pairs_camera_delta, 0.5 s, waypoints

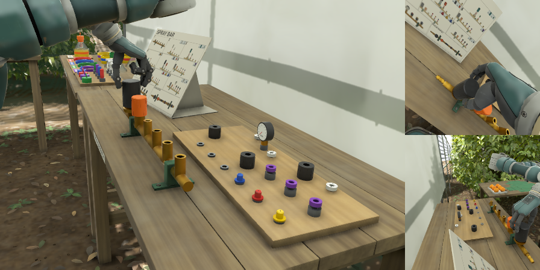R -207 -152 1041, -3 94 34, 82 -17 54, 60, tips 15 9 124, 23 84 125, 6 84 126, -10 40 66, -22 39 59. Base. Camera 369, 4 -94 -34

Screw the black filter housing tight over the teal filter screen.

position x=+0 y=+3 z=-1 rotation rx=+1.7 ry=-53.2 rz=-18.6 thumb thumb_x=-1 thumb_y=-1 thumb_z=+0 index index_x=+1 index_y=+0 index_z=+0 middle middle_x=+0 middle_y=+1 middle_z=+0 ring ring_x=+0 ring_y=+0 ring_z=+0 little little_x=+0 little_y=+0 little_z=+0 | base forward=+0 left=+0 turn_left=+0.0
